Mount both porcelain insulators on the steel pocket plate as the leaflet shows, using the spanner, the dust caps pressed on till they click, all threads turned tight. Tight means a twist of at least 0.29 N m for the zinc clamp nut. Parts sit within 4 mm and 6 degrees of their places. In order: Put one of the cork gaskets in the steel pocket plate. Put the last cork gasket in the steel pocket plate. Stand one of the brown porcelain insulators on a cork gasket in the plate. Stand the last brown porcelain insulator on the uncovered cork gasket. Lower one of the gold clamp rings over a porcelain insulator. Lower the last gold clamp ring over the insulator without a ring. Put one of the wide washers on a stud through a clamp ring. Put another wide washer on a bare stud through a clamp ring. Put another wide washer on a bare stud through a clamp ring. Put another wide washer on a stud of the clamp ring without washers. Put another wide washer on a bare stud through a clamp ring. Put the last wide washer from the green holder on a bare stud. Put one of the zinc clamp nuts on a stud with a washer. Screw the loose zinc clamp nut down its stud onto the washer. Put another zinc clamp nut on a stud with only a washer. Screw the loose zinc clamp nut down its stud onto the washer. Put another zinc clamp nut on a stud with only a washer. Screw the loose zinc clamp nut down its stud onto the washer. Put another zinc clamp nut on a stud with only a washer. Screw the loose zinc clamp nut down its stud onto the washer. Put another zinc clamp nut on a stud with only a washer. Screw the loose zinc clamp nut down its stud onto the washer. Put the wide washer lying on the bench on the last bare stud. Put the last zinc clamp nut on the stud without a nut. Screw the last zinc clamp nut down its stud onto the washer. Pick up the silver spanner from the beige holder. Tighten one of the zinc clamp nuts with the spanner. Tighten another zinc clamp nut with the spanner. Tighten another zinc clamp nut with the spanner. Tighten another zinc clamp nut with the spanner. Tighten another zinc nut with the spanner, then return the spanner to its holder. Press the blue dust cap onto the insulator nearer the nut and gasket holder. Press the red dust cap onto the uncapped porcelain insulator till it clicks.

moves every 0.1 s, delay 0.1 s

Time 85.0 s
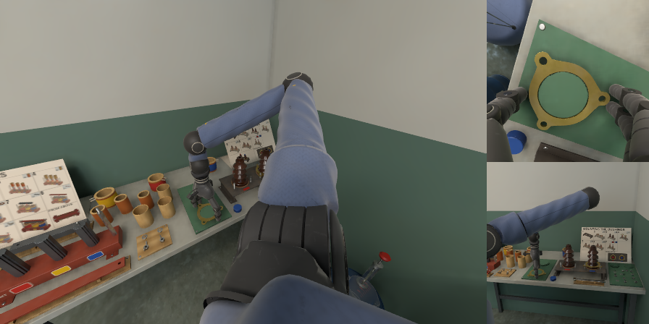C533 R456657385499600500421499561127t500425677i515574678m485575678e550525413 E432532

Rm500489500
R501500498t500498500i500501500m500501500
Rt500503501i500499501m500499501
Rt500508502i500495502m500495502
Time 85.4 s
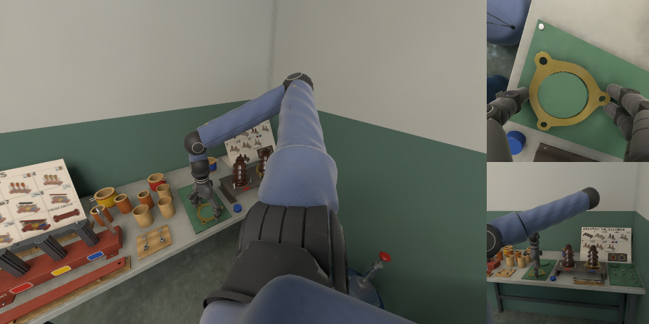C533 R456657385499600500421499561122t500428677i515572678m485572678e551525413 E432532

Rt500511502i500491502m500493502
Rt500512501i500489501m500490501
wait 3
Rt500512501
hold
hold
R501498499
R501495499
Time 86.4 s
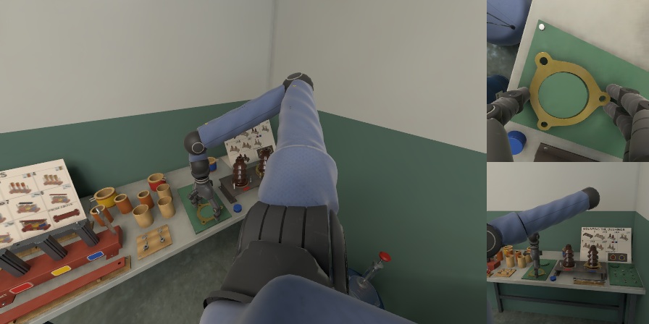C533 R457656385499600500421499561118t500430677i515570679m485570678e551525413 E432532

R501491499
R501485499e505492497
R503475502500501500500e504470490
R505465506500503500500e508461485
